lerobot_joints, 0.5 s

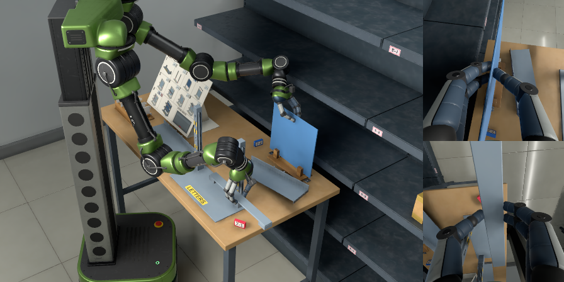R joints 38 18 107 35 -106 127, 495 -470 200, -5 -3 -100, -86 -51 6, 28, tips 0 -22 145, 12 22 146, -12 22 146. L joints -10 51 49 52 -100 37, 774 -46 254, 44 -51 -74, -81 -58 -8, 0, tips 0 5 145, 12 -9 146, -12 -9 146. Torso joints 617. Base. Camera 311 -1875 1421, 5 82 -57, 100 -6 0
{"right_j1.pos": 37.6, "right_j2.pos": 18.3, "right_j3.pos": 106.7, "right_j4.pos": 35.4, "right_j5.pos": -106.0, "right_j6.pos": 127.3, "right_grip.pos": 22, "right_thumb_x.pos": 0.0, "right_thumb_y.pos": -22.4, "right_thumb_z.pos": 145.0, "right_index_x.pos": 11.5, "right_index_y.pos": 22.2, "right_index_z.pos": 146.2, "right_middle_x.pos": -11.5, "right_middle_y.pos": 22.3, "right_middle_z.pos": 145.9, "left_j1.pos": -9.7, "left_j2.pos": 51.3, "left_j3.pos": 49.2, "left_j4.pos": 52.4, "left_j5.pos": -99.7, "left_j6.pos": 37.4, "left_grip.pos": 0, "left_thumb_x.pos": 0.0, "left_thumb_y.pos": 5.5, "left_thumb_z.pos": 144.5, "left_index_x.pos": 11.5, "left_index_y.pos": -8.9, "left_index_z.pos": 146.1, "left_middle_x.pos": -11.5, "left_middle_y.pos": -8.7, "left_middle_z.pos": 146.1, "t1.pos": 617.0, "forward.pos": 0.0, "left.pos": 0.0, "turn_left.pos": 0.0}

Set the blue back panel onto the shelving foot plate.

{"right_j1.pos": 37.6, "right_j2.pos": 18.3, "right_j3.pos": 106.7, "right_j4.pos": 35.4, "right_j5.pos": -106.1, "right_j6.pos": 127.3, "right_grip.pos": 10, "right_thumb_x.pos": 0.0, "right_thumb_y.pos": 5.2, "right_thumb_z.pos": 133.6, "right_index_x.pos": 11.5, "right_index_y.pos": -1.0, "right_index_z.pos": 136.7, "right_middle_x.pos": -11.5, "right_middle_y.pos": -1.1, "right_middle_z.pos": 136.3, "left_j1.pos": -9.7, "left_j2.pos": 53.2, "left_j3.pos": 55.8, "left_j4.pos": 53.9, "left_j5.pos": -104.8, "left_j6.pos": 44.4, "left_grip.pos": 0, "left_thumb_x.pos": 0.0, "left_thumb_y.pos": -20.6, "left_thumb_z.pos": 127.8, "left_index_x.pos": 11.5, "left_index_y.pos": 12.4, "left_index_z.pos": 134.9, "left_middle_x.pos": -11.5, "left_middle_y.pos": 12.5, "left_middle_z.pos": 134.9, "t1.pos": 617.1, "forward.pos": 0.0, "left.pos": 0.0, "turn_left.pos": 0.0}
